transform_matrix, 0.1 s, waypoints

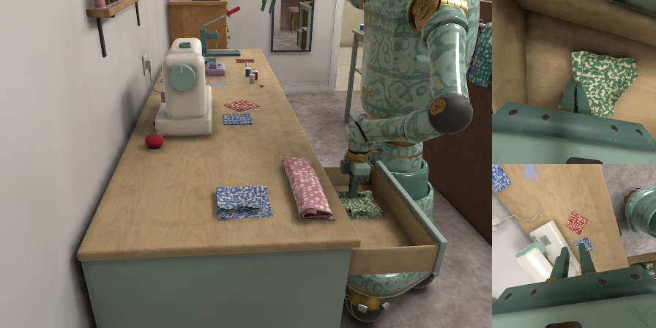R 465 -319 512, 26 -2 -97, -94 24 -26, 20. L 250 261 24, 0 2 -100, 0 100 2, 3. Base. Camera 664 1324 686, -6 -89 -46, -100 7 0
right matrix: -0.237 -0.936 0.261 0.465 -0.970 0.241 -0.018 -0.319 -0.046 -0.258 -0.965 0.512; gripper: 0.020
left matrix: -1.000 0.002 -0.002 0.250 0.002 1.000 0.018 0.261 0.002 0.018 -1.000 0.024; gripper: 0.003
base: 0.000 0.000 0.000

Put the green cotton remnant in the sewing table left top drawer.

right matrix: -0.232 -0.938 0.258 0.464 -0.972 0.236 -0.014 -0.319 -0.048 -0.254 -0.966 0.513
left matrix: -1.000 0.011 0.004 0.249 0.011 1.000 0.016 0.260 -0.004 0.016 -1.000 0.019
